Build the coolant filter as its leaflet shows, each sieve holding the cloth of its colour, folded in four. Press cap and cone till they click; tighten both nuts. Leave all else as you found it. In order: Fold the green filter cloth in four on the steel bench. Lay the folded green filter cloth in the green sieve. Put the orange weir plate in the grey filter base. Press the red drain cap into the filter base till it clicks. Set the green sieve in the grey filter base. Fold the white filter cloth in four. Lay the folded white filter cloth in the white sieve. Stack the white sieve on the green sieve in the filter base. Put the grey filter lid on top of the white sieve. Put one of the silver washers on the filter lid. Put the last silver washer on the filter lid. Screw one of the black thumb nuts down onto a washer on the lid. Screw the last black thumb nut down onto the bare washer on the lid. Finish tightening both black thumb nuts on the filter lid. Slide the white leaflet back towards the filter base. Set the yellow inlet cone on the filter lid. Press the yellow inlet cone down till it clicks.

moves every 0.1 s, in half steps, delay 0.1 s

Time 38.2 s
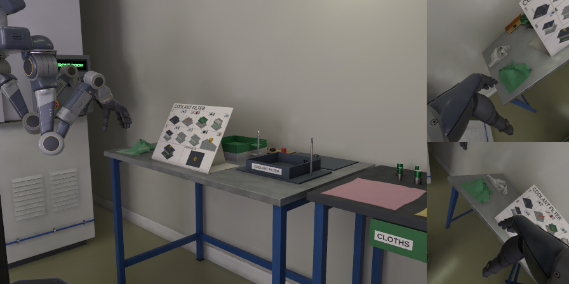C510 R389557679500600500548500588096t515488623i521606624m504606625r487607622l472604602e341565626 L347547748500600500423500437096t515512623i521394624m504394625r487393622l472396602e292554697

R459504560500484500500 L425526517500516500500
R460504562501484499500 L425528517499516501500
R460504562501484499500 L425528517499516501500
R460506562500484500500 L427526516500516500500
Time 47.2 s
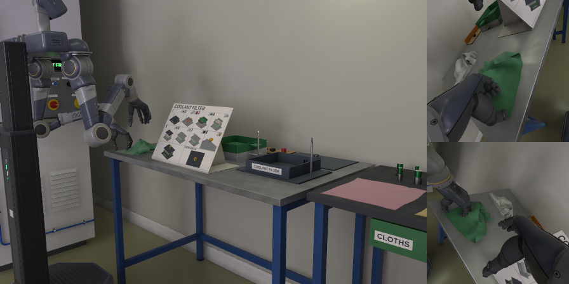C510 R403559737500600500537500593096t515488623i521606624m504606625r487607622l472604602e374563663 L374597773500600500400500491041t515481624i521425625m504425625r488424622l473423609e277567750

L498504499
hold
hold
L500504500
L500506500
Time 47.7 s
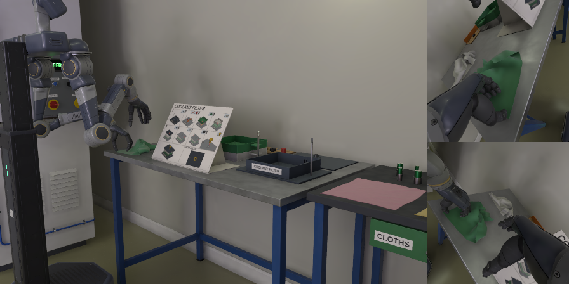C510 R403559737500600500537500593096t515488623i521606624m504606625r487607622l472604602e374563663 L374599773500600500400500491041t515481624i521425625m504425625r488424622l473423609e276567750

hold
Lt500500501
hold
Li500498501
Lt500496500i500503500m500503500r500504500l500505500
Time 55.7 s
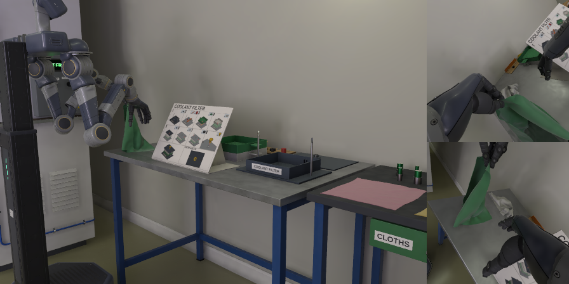C510 R403559737500600500537500593096t515488623i521606624m504606625r487607622l472604602e374563663 L384536784538592508410539482000t515461626i522449626m503451626r488453622l473451609e308561743

L505438509503498487500
L505436509501498486500
L505436509503498484500
L504438511504498485500
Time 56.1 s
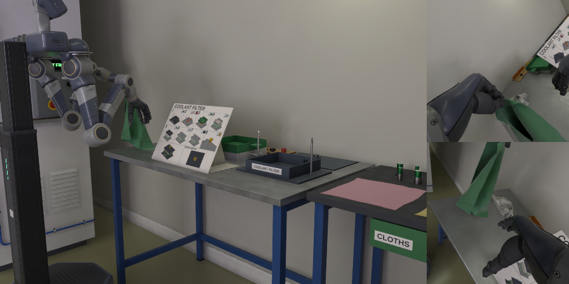C510 R403559737500600500537500593096t515488623i521606624m504606625r487607622l472604602e374563663 L386522786548587511415549481000t515461626i522449626m503452625r488453622l473451609e319556744

L505438512503498487500
L505442509503498487500
L502464504502498491500
hold
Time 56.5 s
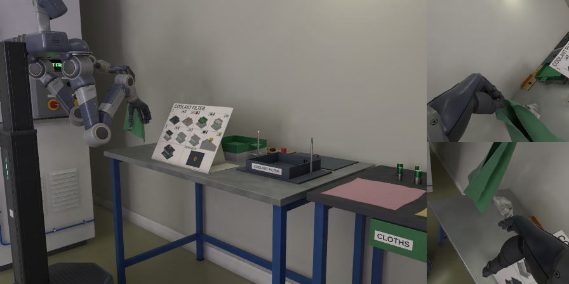C510 R403559737500600500537500593096t515488623i521606624m504606625r487607622l472604602e374563663 L388509788556582514420557481000t515461626i522449626m503452625r488453622l473451609e328550745

L497498500
hold
hold
hold
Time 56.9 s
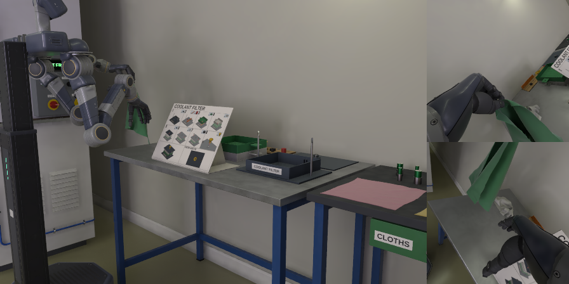C510 R403559737500600500537500593096t515488623i521606624m504606625r487607622l472604602e374563663 L388509788556582514420558481000t515461626i522449626m503452625r488453622l473451609e329550746

hold
hold
hold
hold
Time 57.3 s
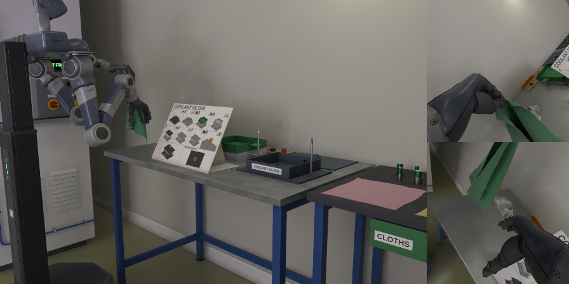C510 R403559737500600500537500593096t515488623i521606624m504606625r487607622l472604602e374563663 L388509788556582514420558481000t515461626i522449626m503452625r488453622l473451609e328550746

hold
hold
hold
hold
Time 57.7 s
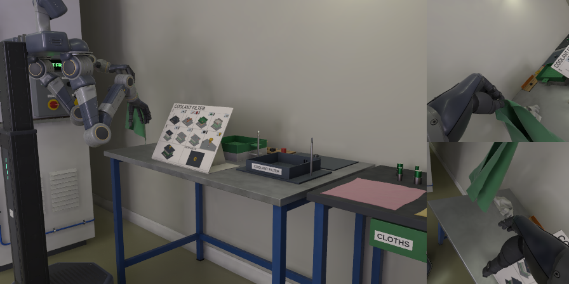C510 R403559737500600500537500593096t515488623i521606624m504606625r487607622l472604602e374563663 L388509788556582514420558481000t515461626i522449626m503452625r488453622l473451609e328550746

hold
hold
hold
hold
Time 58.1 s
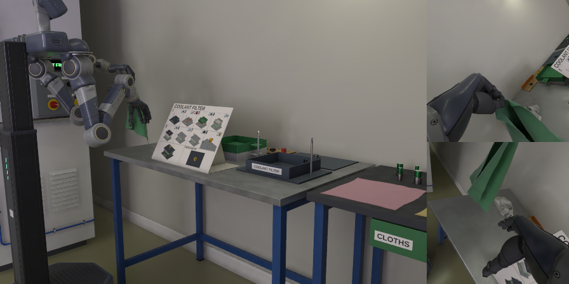C510 R403559737500600500537500593096t515488623i521606624m504606625r487607622l472604602e374563663 L388509788556582514420558481000t515461626i522449626m503452625r488453622l473451609e328550746

hold
hold
hold
hold
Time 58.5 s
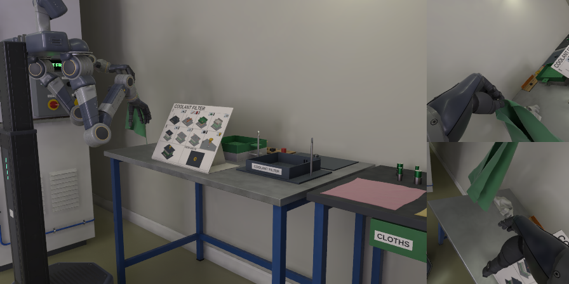C510 R403559737500600500537500593096t515488623i521606624m504606625r487607622l472604602e374563663 L388509788556582514420558481000t515461626i522449626m503452625r488453622l473451609e328550746

hold
hold
hold
hold
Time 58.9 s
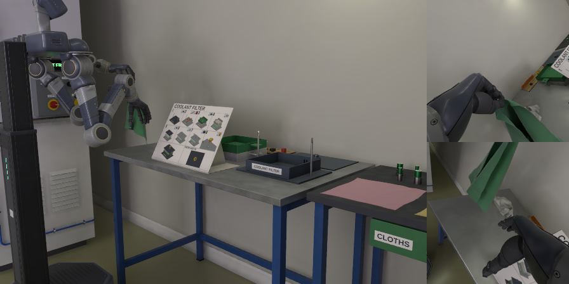C510 R403559737500600500537500593096t515488623i521606624m504606625r487607622l472604602e374563663 L388509788556582514420558481000t515460626i522449626m503452625r488453622l473451609e328550746

hold
hold
hold
hold
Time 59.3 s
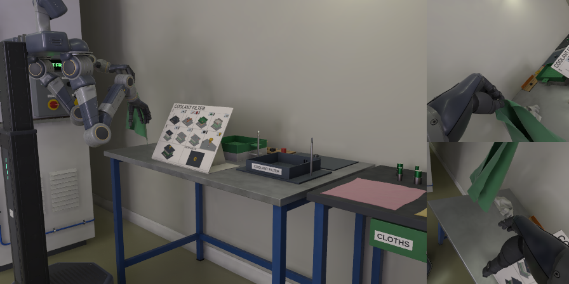C510 R403559737500600500537500593096t515488623i521606624m504606625r487607622l472604602e374563663 L388509788556582514420558481000t515460626i522449626m503452625r488453622l473451609e328550746

hold
hold
hold
hold
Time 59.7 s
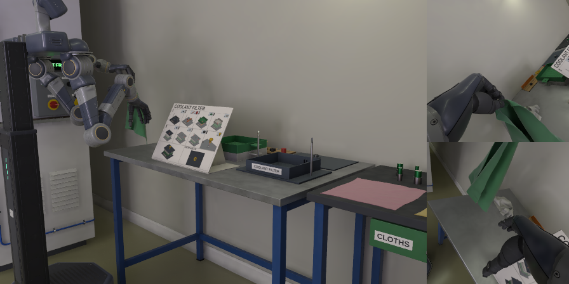C510 R403559737500600500537500593096t515488623i521606624m504606625r487607622l472604602e374563663 L388509788556582514420558481000t515460626i522449626m503452625r488453622l473451609e328550746

hold
R496500505510506510500t500506501i500494501m500493500r500493500l500495503
R494504511519510521500t500512501i500488501m500488500r500488500l500491505
R493504512522512523500t500512501i500487501m500488500r500488500
R491504514522512521500t500513500i500488500m500488500r500488500l501490504
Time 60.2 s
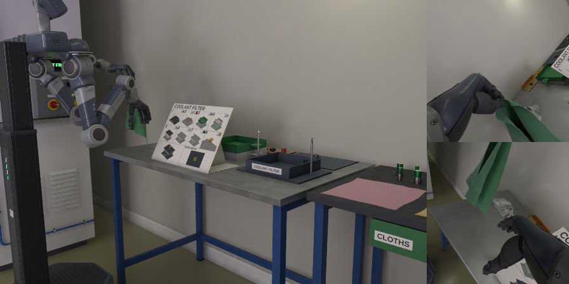C510 R402560739493599507541496591091t515494624i521599626m504600625r488600622l472600605e369564664 L388509788556582514420558481000t515460626i522449626m503452625r488453622l473451609e328550746

R491506514521512522500t500512500i500489500m500488500r500488500l501490503
R493506512522512523500t500513500i500489500m500488500r500488500l501491502
R493504512522510523500t500513500i500489500m500488500r500488500l500487501
R491506514522510523500t500511500i500489500m500488500r500488500l500488500
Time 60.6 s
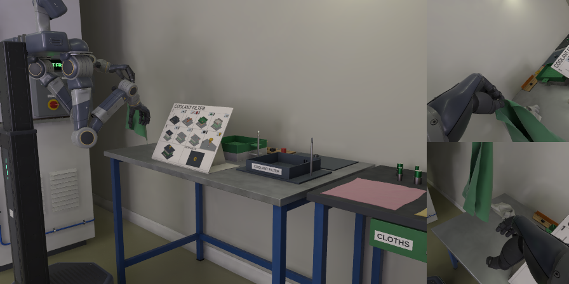C510 R400561742477594525550489586060t515509624i521584626m504585625r488585622l473587609e356566669 L388509788556582514420558481000t515460626i522449626m503452625r488453622l473451609e328550746

R491506514522512523500t500510500i500489500m500489500r500489500l500489500
R490506512522512523500t500503500i500494500m500495500r500495500l500496500
R490506512521512522500t500502500i500496500m500496500r500497500l500497500
R491508511521512522500t500499500m500499500
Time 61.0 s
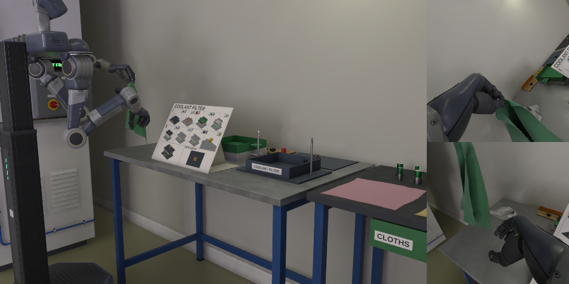C510 R398562746464583543559485579036t515521624i521571626m504572625r488572622l473574609e344566677 L388509788556582514420558481000t515460626i522449626m503452625r488453622l473451609e328550746

R493508512522512523500t501509498i500494499m500497499
R491506514522512523500t500503500i500499500m500499500r500499500e454484543
R490506512522512523500t500509498i500496499m500497499 Le505496494
R489508514522512523500t499498501i500503500m500500501
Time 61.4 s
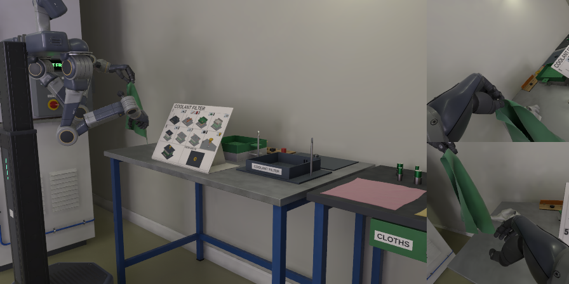C510 R397563750455567559569484570028t516526624i521567625m504570625r488571622l473573609e333563685 L388509788556582514420558481000t515460626i522449626m503452625r488453622l473451609e328550746

R490508512521510522500m500501500
R490508512521512522500
R490510512522512523500
R489508514522512523500
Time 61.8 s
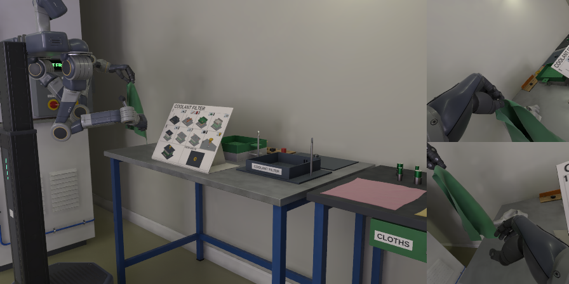C510 R395564753451547573578486561030t515524624i521570625m504570625r488570622l473573609e325559693 L388509788556582514420558481000t515460626i522449626m503452625r488453622l473451609e329550745

R489508514521512522500e476476532
R489508514521510522500e479476532
R489508514522510523500
R489508514522512523500
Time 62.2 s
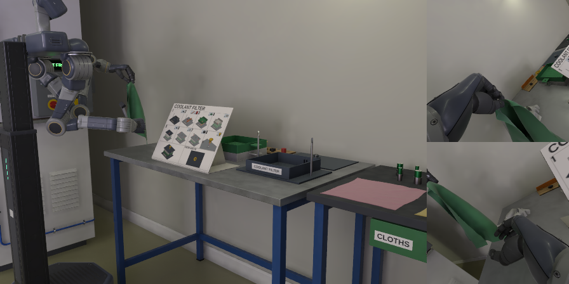C510 R393565757451525583585491552031t515524624i521570625m504570625r488570622l473573609e319554700 L388509789556582514420558481000t515460626i522449626m503452625r488453622l473451609e329549745

R489510514522512523500
R490508512521510522500
R494504508513506513500
hold
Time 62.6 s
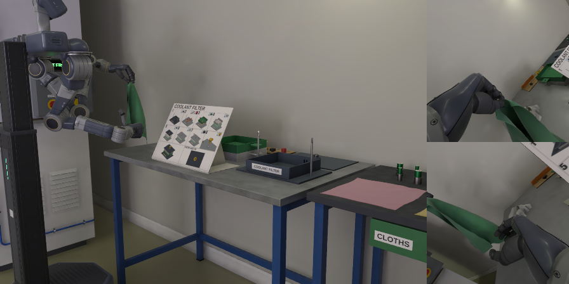C510 R391566761456502590590499544031t515524624i521570625m504570625r488570622l473573609e315549705 L388509789556582514421558481000t515460626i522449626m503452625r488453622l473451609e329549745

hold
hold
R491498508
R486498517
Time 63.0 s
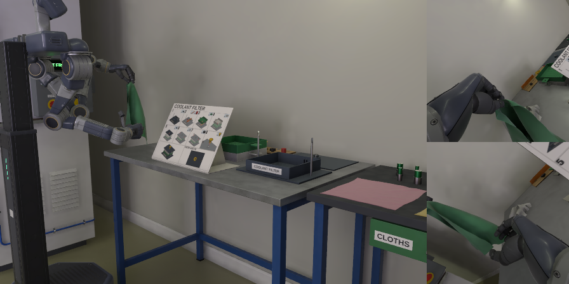C510 R390566762457500590590499543031t515524624i521570625m504570625r488570622l473573609e315549705 L388509788556582514420558481000t515460626i522449626m503452625r488453622l473451609e329549745

R485498521
R487498523e490488512
R487498523
R487498523
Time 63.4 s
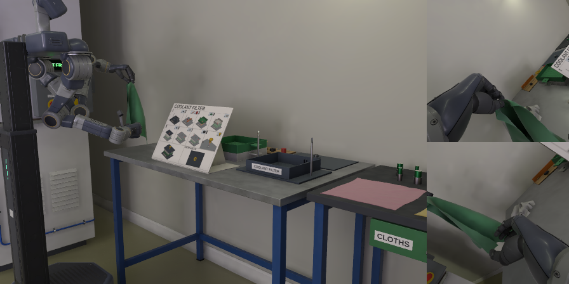C510 R388566766457500590590499543031t515524624i521570625m504570625r488570622l473573609e313547707 L388509789556582514421558481000t515460626i522449626m503452625r488453622l473451609e329550745

R485498521
R486498520
R486500520
R486500520
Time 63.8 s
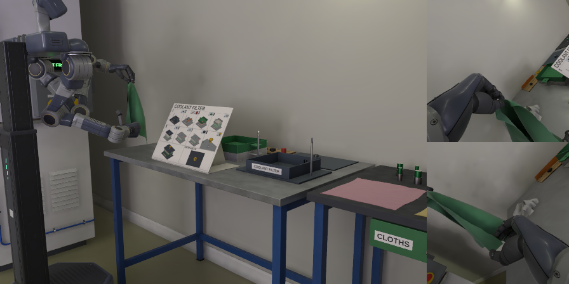C510 R385566771457500590590499543031t515524624i521570625m504570625r488570622l473573609e311545708 L388509789556582514421558481000t515460626i522449626m503452625r488453622l473451609e329549745

R491498511
R497498503
hold
hold
hold
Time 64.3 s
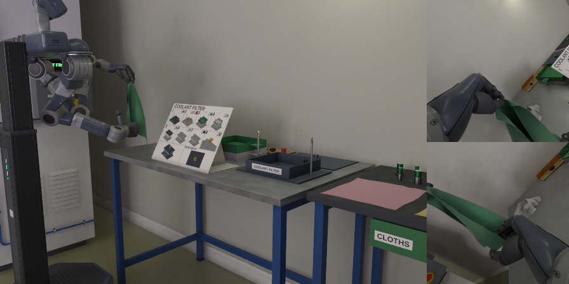C510 R384566774457500590590499543031t515524624i521570625m504570625r488570622l473573609e310544708 L388509789556582514421558481000t515460626i522449626m503452625r488453622l473451609e329550745

hold
Rt500506500i500496500m500496500r500495500l500495500
hold
Ri500496500m500496500r500495500l500495500
Rt500505500i500496500m500495500r500495500l500495500
Rt500504500i500496500r500495500l500495500
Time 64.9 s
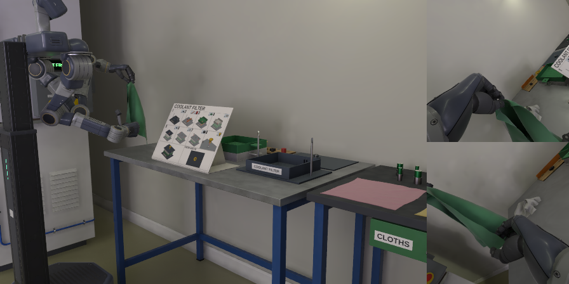C510 R384566774457500590590499543022t515529625i521566625m504567625r488566622l473568609e310544708 L388509789556582514421558481000t515460626i522449626m503452625r488453622l473451609e329550745

Rt500505500i500496500m500495500r500495500l500495500
Rt500505500i500496500m500495500r500495500l500495500
Rt500505500i500496500m500495500r500495500l500495500
Rt500505500i500496500m500495500r500495500l500494500
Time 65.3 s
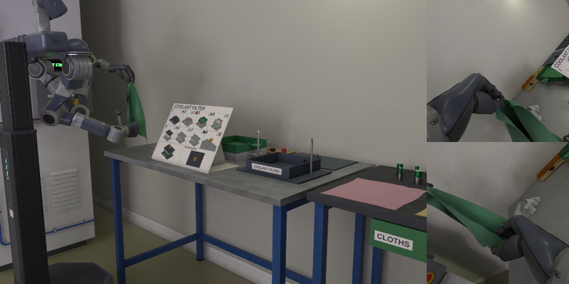C510 R384566774457500590590499543012t515535625i521562625m504561625r488560622l472562609e310544708 L388509789556582514421558481000t515460626i522449626m503452625r488453622l473451609e329550745

Rt500505500i500495500m500495500r500494500l500494500
Rt500505500i500495500m500495500r500494500l500494500
Rt500504500i500495500m500495500
Rt500506500i500495500m500495500r500494500l500494500
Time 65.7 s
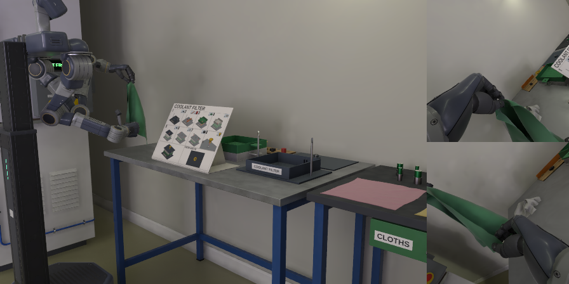C510 R384566774457500590590499543000t515540625i521556625m504555625r488553622l472555609e310544708 L388509789556582514421558481000t515460626i522449626m503452625r488453622l473451609e329550745

Ri500494500m500495500
Rt500507499i500493499m500494499
Rt500504498m500496498
Rt502525491i499488495m501493496
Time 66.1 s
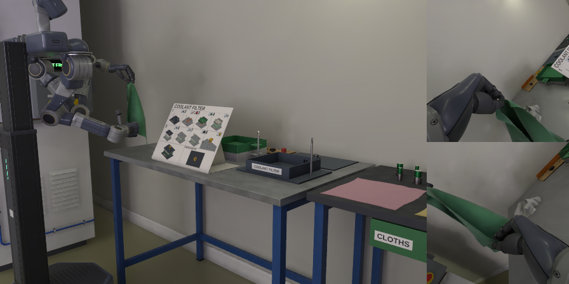C510 R384566774457500590590499543000t515540626i521554627m504552627r487547622l472549610e310544708 L388509789556582514421558481000t515460626i522449626m503452625r488453622l473451609e329550745

Rt505541481i498479491m501489494
Rt508552470i497473486m501486492
Rt508550470
Ri498471485
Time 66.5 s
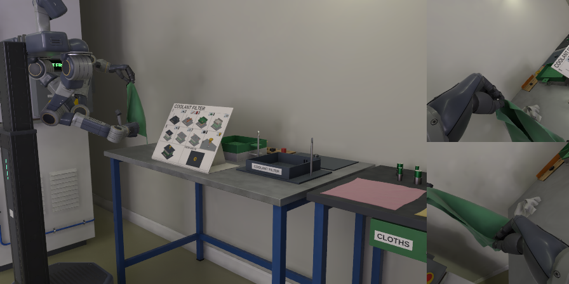C510 R384566774457500590590499543000t513543625i520555627m504552626r488547622l472549609e310544708 L388509789556582514421558481000t515460626i522449626m503452625r488453622l473451609e329550745

hold
hold
hold
hold
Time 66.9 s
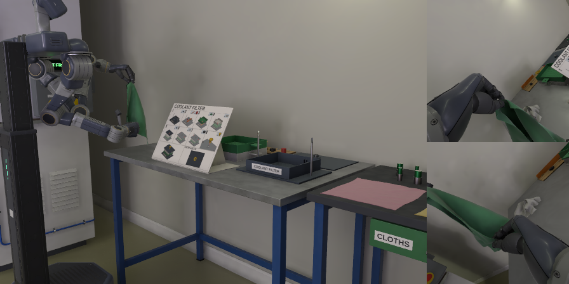C510 R384566774457500590590499543000t515544625i522554627m506552626r488547622l472549609e310544708 L388509789556582514421558481000t515460626i522449626m503452625r488453622l473451609e329550745

hold
hold
hold
hold
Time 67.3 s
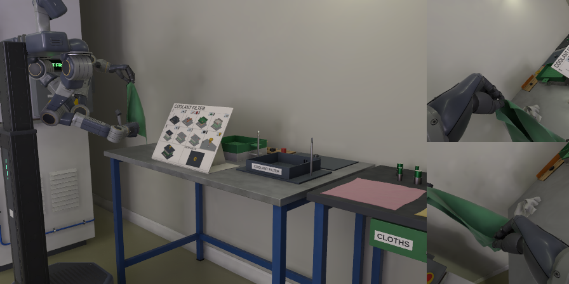C510 R384566774457500590590499543000t515544625i522554627m506552626r488547622l472549609e310544708 L388509789556582514421558481000t515460626i522449626m503452625r488453622l473451609e329550745

hold
hold
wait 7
R506494487494500492500 L494502498497500500500
R513488477486500483500 L490504497496500502500
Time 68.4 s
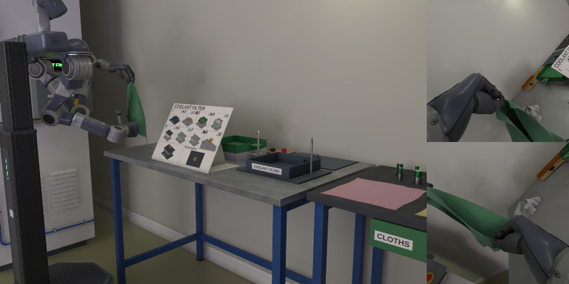C510 R384566774457501590590499543000t515544625i522554627m506552626r488547622l472549609e310544708 L388509789556582514420558481000t515460626i522449626m503452625r488453622l473451609e329550745

R516486474484498479500 L490506497496500502500
R519484474487498479500e510514490 L490506497496500502500
R520482473487498479500e512514492 L490506497
R520482473484498479500e513516487 L490506497496500502500
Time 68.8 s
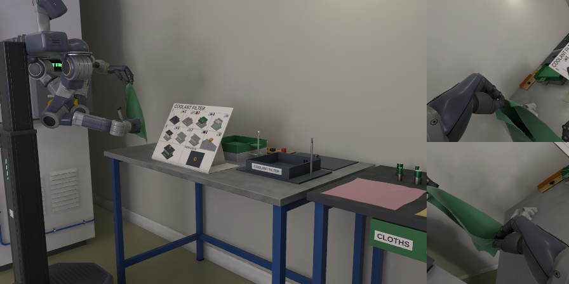C510 R389563767458520588589489545000t515544625i522555627m506552626r488547622l472549609e312547705 L386511788555583511420556479000t515460626i522449626m503452625r488453622l473451609e328550745

R519480474484498479500e514518486 L490506497496502502500
R522478474487498479500 L490506497496502502500
R522476474487498479500 L490506497497500503500
R523474472485498480500 L491506498497500503500
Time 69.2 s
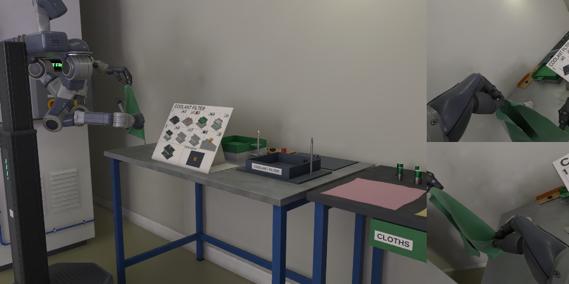C510 R393560762460535585586481548000t515544625i522555627m506552626r488547622l472549609e314550703 L384512788553584508419554478000t515460626i522449626m503452625r488453622l473451609e328550745

R522470474485500480500 L491506498496500502500
R523468475487500479500 L490506497496500502500
R522468477487498479500 L487506497496500502500
R520466475485498477500e542526478 L488506498496500502500
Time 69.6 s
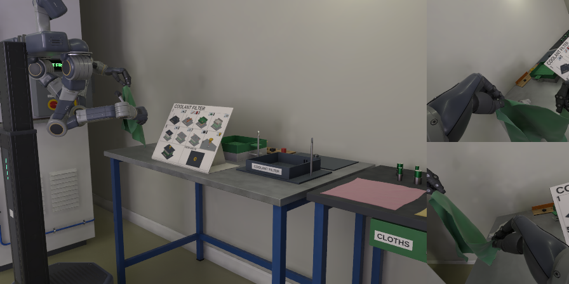C510 R399554757466550580582474551000t515544625i522555627m506552626r488547622l472549609e320555698 L382514787552585506418552477000t515460626i522449626m503452625r488453622l473451609e328551745

R521464478485498477500e546526473 L491506498496500502500
R521464481485498480500e555530462 L490506497496500502500
R518462481485498480500 L490506497496500502500
R518460481487498479500 L490506497496500502500
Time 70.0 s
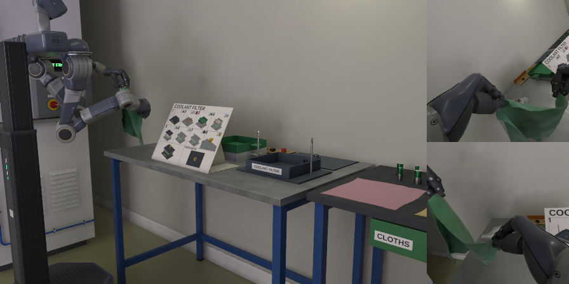C510 R404547752474564572576467556000t515544625i522555627m506552626r488547622l472549609e330561691 L380516787551586503417550475000t515460626i522449626m503452625r488453622l473451609e327551745

R516462484487500479500 L490506497496500502500
R511462486485500480500 L488506498
R510460488487498479500e622500390 L488506498496500502500
R510460490487498479500e621484410 L488508498
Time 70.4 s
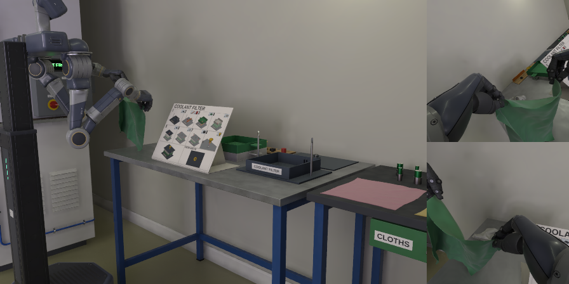C510 R408539748485576564570463561000t515544625i522555627m506552626r488547622l472549609e350567673 L378517787550587501416548474000t515460625i522449626m503452625r488453622l473451609e326552745

R509460492487498479500e612472437 L490506500496502502500
R508462494485498477500 L490506500496502502500
R504464495485498477500 L488506498496500502500
R503466497487498479500 L488506498496500502500
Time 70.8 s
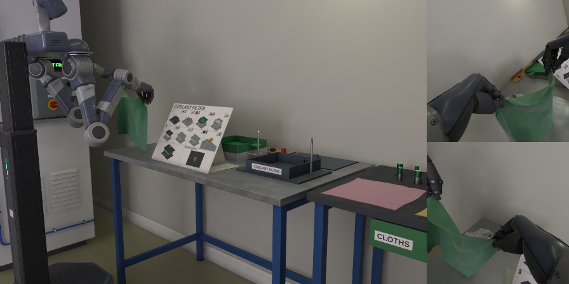C510 R411531746497584554562459567000t515544625i522555627m506552626r488547622l472549609e375561657 L377519786548588498415546473000t515460625i522449626m503452626r488453622l473451609e326552746

R501468498487498479500 L488506498496500502500
R500468497485500480500 L487506500496500502500
R498470499485500480500 L488506498496500502500
R497474500485498480500 L488506498496500502500
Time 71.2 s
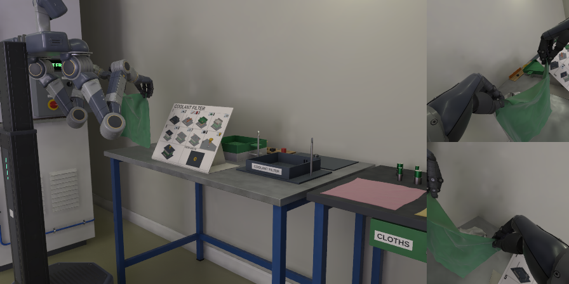C510 R412524745512589543554458572000t515544625i522555627m506552626r488547622l472549609e397550655 L374521786547588494415543471000t515460625i522449626m503452626r488453622l473451609e325553746

R497484500490498487500
hold
hold
hold
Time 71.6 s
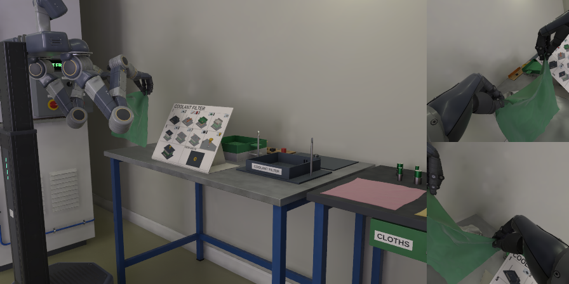C510 R412522745517590540551458575000t515544625i522555627m506552626r488547622l472549609e402546656 L374521786546588494414543471000t515460625i522449626m503452626r488453622l473451609e325553746

L497500500
hold
R494498501
hold
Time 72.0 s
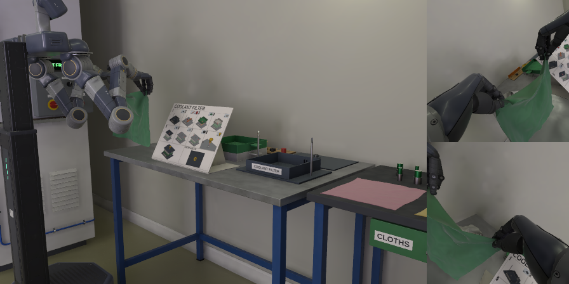C510 R412522745517590540551458575000t515544625i522555627m506552626r488547622l472549609e402546656 L374521786546588494414543471000t515460625i522449626m503452626r488453622l473451609e324553746

R497498500
hold
hold
hold
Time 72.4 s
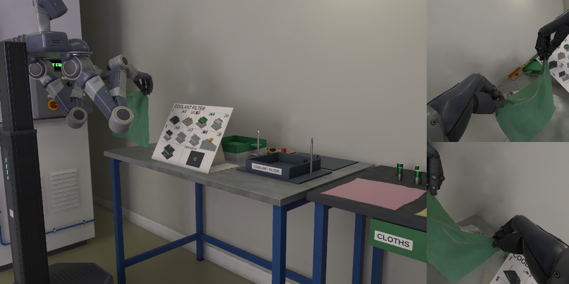C510 R412522745517590540551458575000t515544625i522555627m506552626r488547622l472549609e402546656 L374522786546588494414543471000t515460625i522449626m503452626r488453622l473451609e324553746

hold
hold
hold
hold
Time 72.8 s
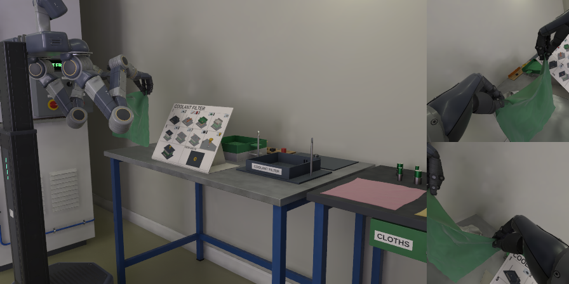C510 R412522745517590540551458575000t515544625i522555627m506552626r488547622l472549609e402546656 L374522786546588494414543471000t515460625i522449626m503452626r488453622l473451609e324553746

hold
hold
hold
hold
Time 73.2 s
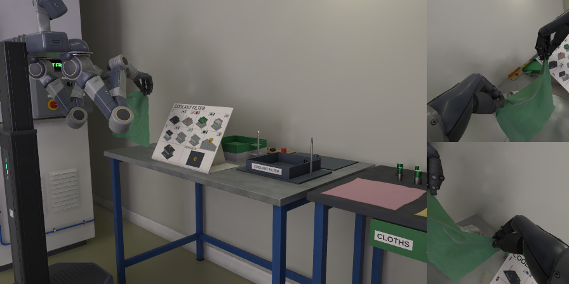C510 R412522745517590540551458575000t515544625i522555627m506552626r488547622l472549609e402546656 L374522786546588494414543471000t515460625i522449626m503452626r488453622l473451609e324553746

hold
hold
hold
hold
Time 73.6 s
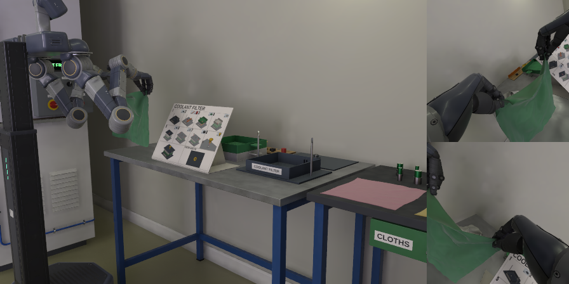C510 R412522745517590540551458575000t515544625i522555627m506552626r488547622l472549609e402546656 L374522786546588494414543471000t515460625i522449626m503452626r488453622l473451609e324553746

hold
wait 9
B497501500
B486503500
B471507500
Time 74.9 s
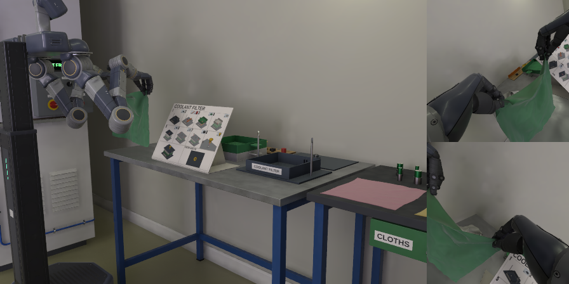C510 R412522745517590540551458575000t514544625i522555627m506552626r488547622l472549609e401546656 L374522786546589493414543471000t515460625i522449626m503452626r488453622l473451609e324553746

B458510500
B451511500
B450511500
B455511500
